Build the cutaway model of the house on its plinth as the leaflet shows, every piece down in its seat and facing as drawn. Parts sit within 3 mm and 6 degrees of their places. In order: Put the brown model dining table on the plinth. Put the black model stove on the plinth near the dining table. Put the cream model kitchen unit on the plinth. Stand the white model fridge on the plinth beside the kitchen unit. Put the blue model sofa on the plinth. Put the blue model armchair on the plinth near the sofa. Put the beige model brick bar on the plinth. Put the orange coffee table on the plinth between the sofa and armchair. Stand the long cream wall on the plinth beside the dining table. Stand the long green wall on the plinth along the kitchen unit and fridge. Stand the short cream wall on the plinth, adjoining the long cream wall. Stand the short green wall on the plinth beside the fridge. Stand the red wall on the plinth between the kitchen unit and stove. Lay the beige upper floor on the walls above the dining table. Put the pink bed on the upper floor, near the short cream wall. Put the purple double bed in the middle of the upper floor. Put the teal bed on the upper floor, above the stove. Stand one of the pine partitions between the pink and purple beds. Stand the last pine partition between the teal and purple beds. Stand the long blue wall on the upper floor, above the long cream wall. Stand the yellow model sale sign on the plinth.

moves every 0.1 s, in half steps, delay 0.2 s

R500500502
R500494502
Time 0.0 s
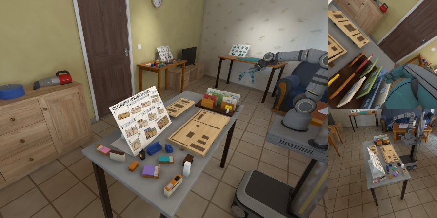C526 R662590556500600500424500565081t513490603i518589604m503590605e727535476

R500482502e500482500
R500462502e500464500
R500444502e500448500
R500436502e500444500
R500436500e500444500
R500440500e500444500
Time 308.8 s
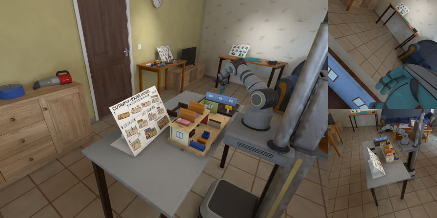C526 R637632601500600500559500581023t512521605i520558606m506557605e617552507

R498510500
R500522500
R500542500
R500556500
R500554500
R500544500
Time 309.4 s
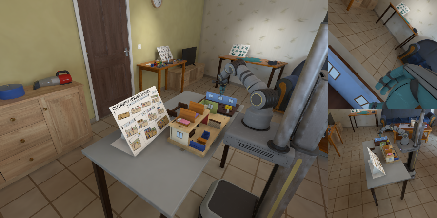C526 R637635601500600500559500581023t512521605i520558606m506557605e617554508

R500526500
hold
hold
Rt500504500i500495500m500497500
Rt500506500i500493500m500495500
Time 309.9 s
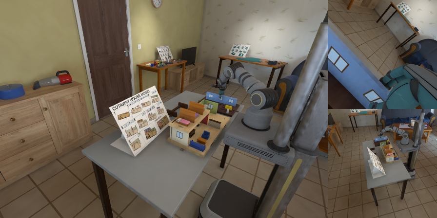C526 R637643601500600500559500581023t512521605i520558606m506557605e616559510

Ri500493499
Rt500505500i500493499m500495500
Rt500505500i500494500m500495500
Rt500505500i500495500m500495500
Rt500505500i500495500m500495500
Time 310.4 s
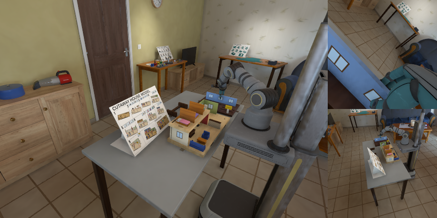C526 R637644601500600500559500581013t512527605i520551605m506553605e616559510

Rt500500499i500500499m500495500
Rt500503499i499497499m500499500
Rt501509497i499496498m499498498
Rt501514496i498494498m499497497
Rt502516495i498493498m499495497
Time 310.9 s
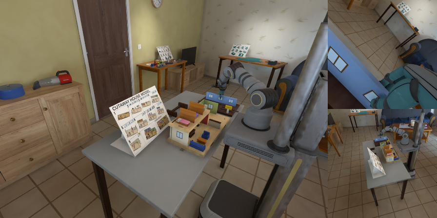C526 R637644601500600500559500581006t512528605i520547605m506546606e616559510

R498498500t502514495
R498490500i498492497
R498478500
R500458500t501513496
R500438500
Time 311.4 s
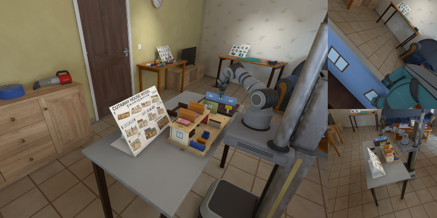C526 R637644601500600500559500581003t512531605i520547606m505547605e616559509

R500424500
R500422500
R500434500
R500452500
R500472500
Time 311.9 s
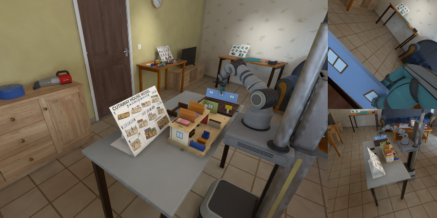C526 R637632601499600500559500581003t512531605i519546606m505547605e617552507

hold
hold
hold
hold
R491490493500496500500
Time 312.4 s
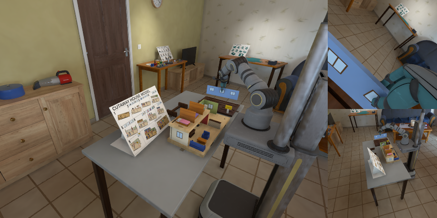C526 R637626601500600500559500581003t512531605i519546606m505547605e617549506

R482478481500492500500
R463456460500484500500
R444434441500476500500
R421408418500466500500
R403390399498460500500
R393376386498454500500
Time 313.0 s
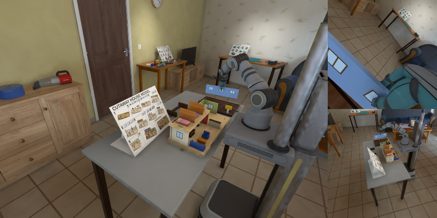C526 R634622597500600500555500584003t512531605i519546606m505547605e616542500

R388372379498452500500
R386376377498450500500
R386386377498450500500
R384406376498450500500
R386428379498452500500
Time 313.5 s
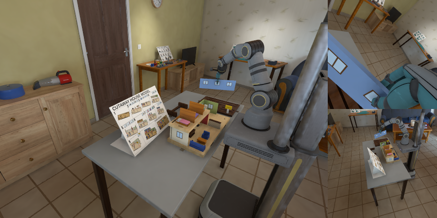C526 R614600577500600501529500596003t512531605i519546606m505547605e619522476

R386454377498452500500
R386474377498452498500
R386488377498450500500
R386496377498450500500
R386498377498452500500
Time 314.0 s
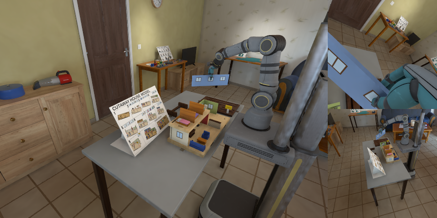C526 R589584550500600501492499600003t512531605i519546606m505547605e630515458

R386498377498452500500
R389498375498452500500
R389500375498450500500
R389500375498450500500
R390500377500452500500
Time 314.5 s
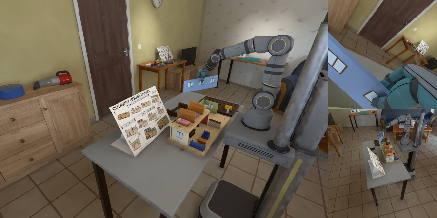C526 R566583525501600501459500591003t512531605i519546606m505547605e635515452

R394504380500454500500
R399512387500456500500
R413530403498460500500
R430550421498468500500
R455576449498478500500
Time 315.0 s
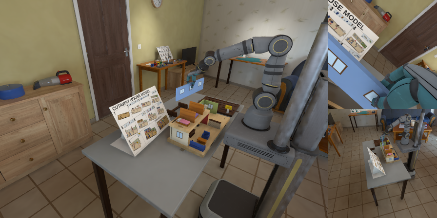C526 R544584501501600501432500573003t512531605i519546606m505547605e632515452

R474596470
R488600486500494502500
R497592495
R500570500
R502548500
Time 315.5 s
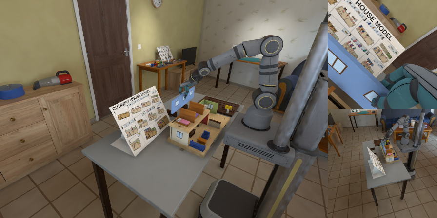C526 R534598490502600501421501562003t512531605i519546606m505547605e623516454

hold
R502510502
hold
hold
hold
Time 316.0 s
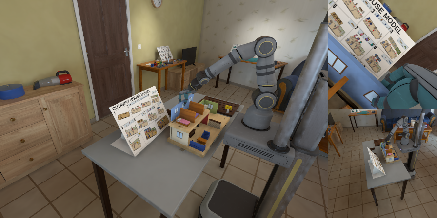C526 R534608489501600501421500561003t512531605i519546606m505547605e618517455

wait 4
R504500501
R506502499498502500500
R508502497
R509502495498504498500
hold
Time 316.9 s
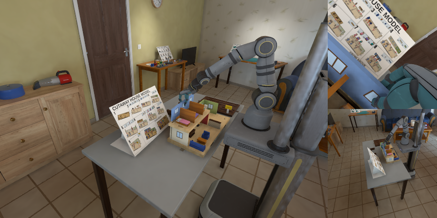C526 R535609489501600501421500561003t512531605i519546606m505547605e618517455

hold
hold
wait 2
R500502500
R500506500
R500508500
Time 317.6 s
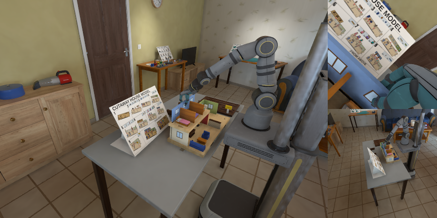C526 R536609489502600500422501563003t512531605i519546606m505547605e619517455

R500510502
R500510500
R500512500
R498510498t501513495i499493498
R498508500500500502500
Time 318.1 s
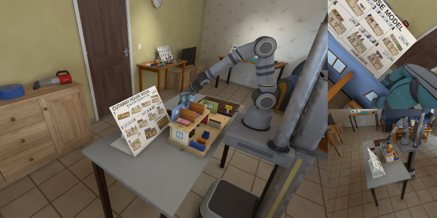C526 R536611488502600500422501563003t512531605i519546606m505547605e618517455

R500506500498500502500
R502508502495500503500
R503510505495500503500
R501510504
R501508504498500502500
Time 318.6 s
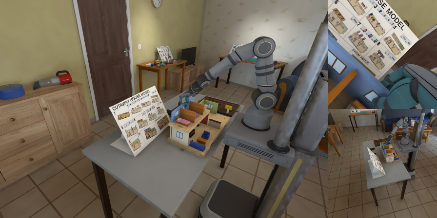C526 R536613488501600499422501563003t511531605i520546606m505547605e617518455

R502506502
R502504502
hold
hold
R500502502t501510497i499495498m500496498
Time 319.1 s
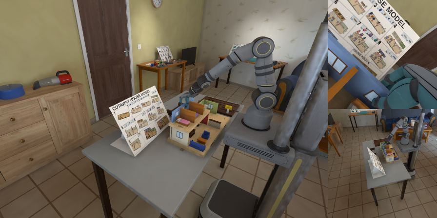C526 R536614488500600498422501563003t511531605i520546606m505547605e616518456

Rt500503499i500498499m500498499
Rt500499500i500501500m500501500
Rt500499500i500502500m500502500
Rt500499500i500502500m500502500
Rt500498500i500503500m500503500
Rt500495500i499507500m500505500
Rt501495500i500507500m500505500
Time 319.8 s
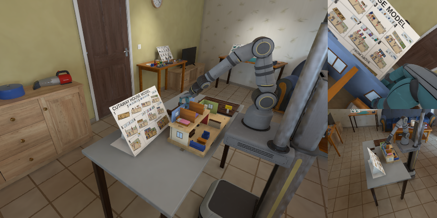C526 R536614488500600498422501563007t511529605i520548606m505549605e616518456

hold
Ri500501499
hold
Rt501500500
hold
hold
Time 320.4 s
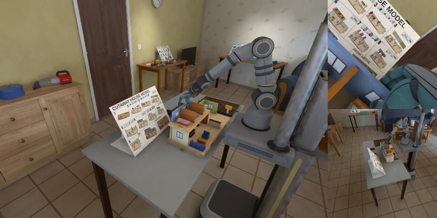C526 R536614488500600498422501563018t512524605i520554605m505555605e616518456

R500490502
R500478502
R500452502
R500432502
R499420510500504500500
R499420522500508500500t500497499i500503500m500503500
R495438550500520500500
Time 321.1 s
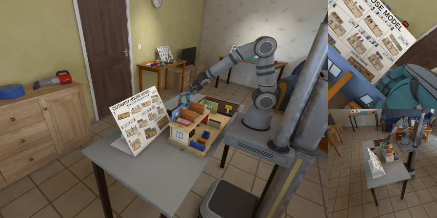C526 R536609489500600498422501563018t513524605i520554605m505555605e619517455

R493458578500530500500t500498500
R496480613500544500500
R504492640500552500500
R522498657502556500500
R540498661502556500500
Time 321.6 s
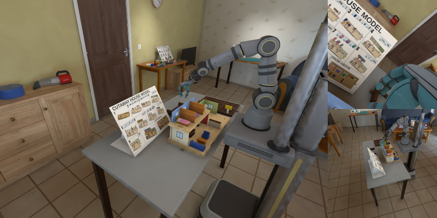C526 R535597499499600498432501573024t513521604i520557605m505558605e621517456

R562498658502556500500
R581500651502554500500
R603500640502552498500
R617500628502550498500
R633498612502548498500
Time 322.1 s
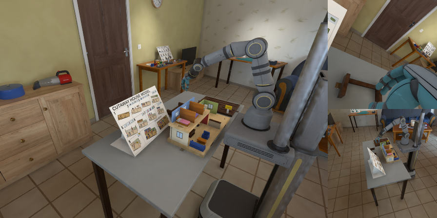C526 R543597530499600498465501594023t513521605i520557605m505558605e613520463

R646500598502546500500
R656500581502544500500
R663500564500544500500
R667502544500544498500
R670508528500546498500
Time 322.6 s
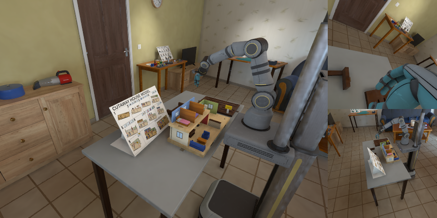C526 R570597552498600500498500600023t513521605i520557605m505558605e616520467

R672526511500546498500
R674548497500546498500
R671576478500546498500
R665602465500546498500
R641620458500544498500
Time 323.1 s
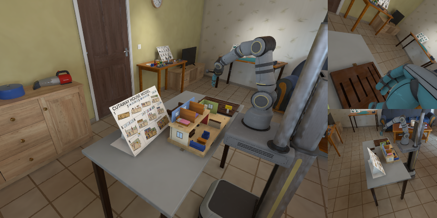C526 R601599558499600500526500597023t513521605i520557605m505558605e623518466

R617626458500538498500e463520545
R582618465498528498500e444530555
R554604475500518500500
R526578486500510500500
R511552493
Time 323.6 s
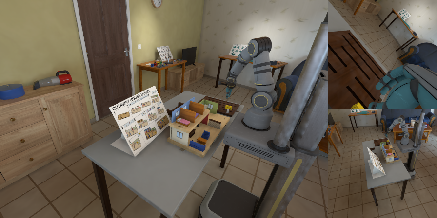C526 R632623550500600500555500584023t513521605i520557605m505558605e620520472

R504526499
R500512500
hold
hold
hold
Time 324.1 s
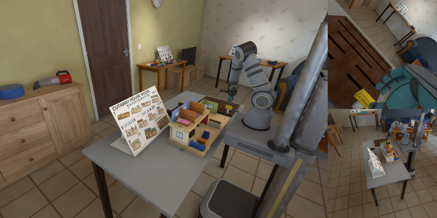C526 R636634548500600500558500581023t513521605i520557605m505558605e609526477

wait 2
R500508502
R502518502498500500500
R502534502
R502544502
R500544502
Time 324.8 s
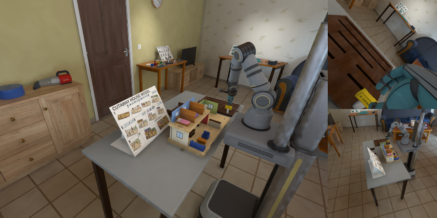C526 R636635548500600500558500581023t513521605i520557605m505558605e607528478

R500534502
R500520502
hold
hold
Rt500504500i500499500m500498500
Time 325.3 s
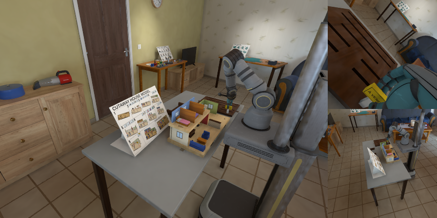C526 R636642549500600499558500581023t513521605i520557605m505558605e596537481

Rt500506500i500497500m500495500
hold
Rt500505500i500496500m500495500
Rt500504500i500496500m500495500
Rt500504500m500495500
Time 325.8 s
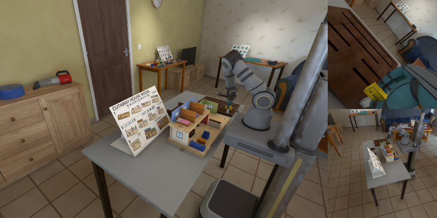C526 R636643549500600500558500581016t513526605i520555605m505554605e595538481

Rt500505500i500496500m500495500
Rt500505500i500496500m500495500
Rt500500499m500500499
Rt500499499i500496500m500500499
Rt500506499i500499500m500497499
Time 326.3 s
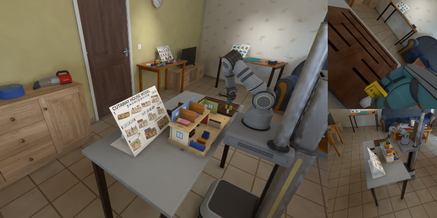C526 R636643549500600500558500581006t513531605i520550605m505548606e595538481

Rt501511497i500499499m500494498
Rt501516495i499497498m500493497
Ri499495498m499493497
R500498500
R500490500
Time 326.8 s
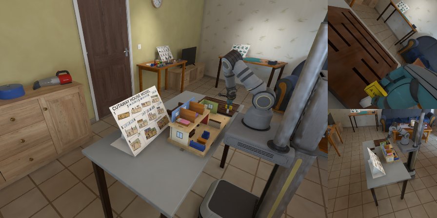C526 R636643549500600500558500581004t513532605i520549605m506548605e595538481

R500480500
R500460500
R500440500
R500426500
R500422500
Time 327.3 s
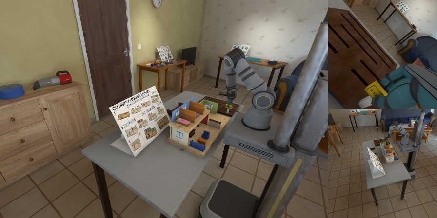C526 R636640549500600500558500581003t513532605i520549605m505548605e599534480

R500434500
R500452500
R500474502
R500488502
hold
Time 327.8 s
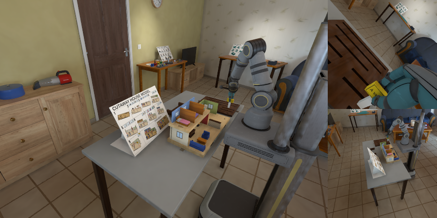C526 R636627548500600500558500581003t513532604i520549605m505548606e618521474

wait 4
R498500500
hold
hold
hold
R496494497500508500500
R493488491500516500500
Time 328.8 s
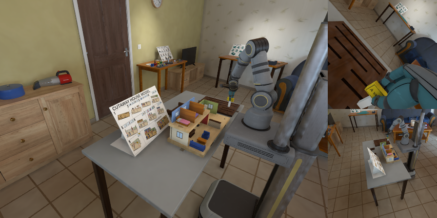C526 R636625548500600500558500581003t513532604i520549605m505548606e619520473

R489488480500532500500
R482492469500548500500
R476496458500568498500e486504498
R469498449500584498500
R468500443498594498500
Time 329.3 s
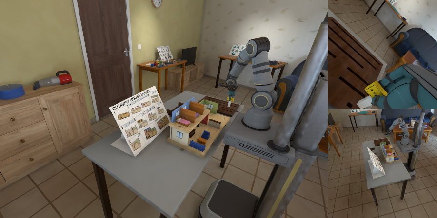C526 R634624545500600500572500569003t513532604i520549605m505548606e619520471

R466500439498600498500
R464500438498600498500
R465500436498600498500
R464502438496598497500t501512496i499494498
R468508443496594497500
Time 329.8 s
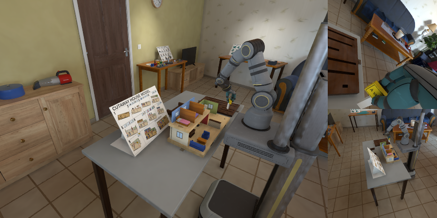C526 R628623534501600500599499511003t513532604i520549605m505548606e614522473

R473522452496582497500
R477538460496568497500
R486556472498546500500
R490566482498530500500
R495560491
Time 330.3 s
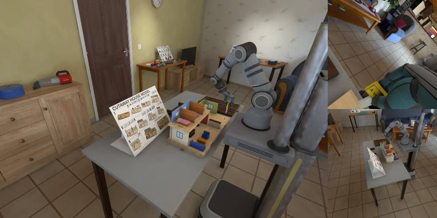C526 R621627523502600498589497454003t513532605i520548605m505547605e608527477

R498546498
R500526500
hold
hold
hold
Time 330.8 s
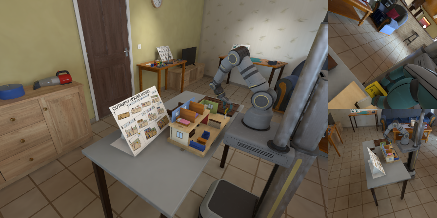C526 R621637521502600497584497446003t513532605i520548605m505547605e603533483

hold
R500504502
R499508504500502498500
R499510504
R500508502
R500506502
R500506500
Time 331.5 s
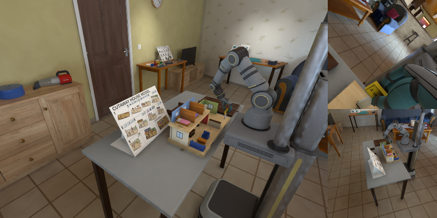C526 R621638522502600497584496446003t513532605i520548605m505547605e602534484

R500508502
R500510502
R500510502
R500510500
R500510500
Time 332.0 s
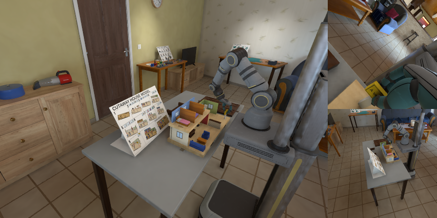C526 R621640522502600497584496445003t513532605i520548605m505547605e602535484

R500510500
R500508500
hold
hold
Rt500509497i499495498m500495498
